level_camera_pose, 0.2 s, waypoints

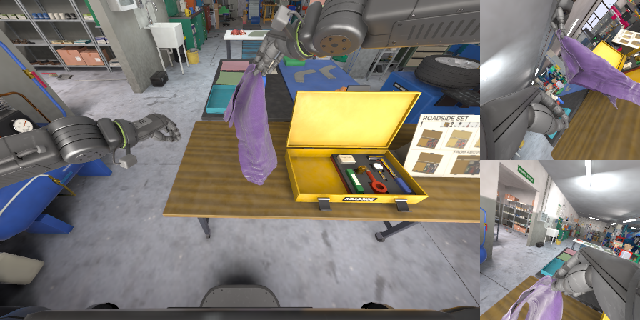R 40 140 433, -51 82 25, -6 -33 94, 0, tips 12 34 106, 18 43 106, 3 42 106, -11 38 103, -23 40 92. L -187 301 361, 29 87 40, -50 50 -71, 0, tips 13 -37 105, 18 -45 105, 3 -41 106, -10 -43 102, -23 -44 92. Base. Head 0 48. Camera 1422, 0 74 67, 100 0 0
R510535358449582525494467594000t500500500i500500500m500500500r500500500l500500500 L453575340529587540450550429000t500500500i500500500m500500500r500500500l500500500 B500500500 E500500

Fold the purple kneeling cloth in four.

Rt503524491i499488495m501492495 Lt500496499i499503499m500501500
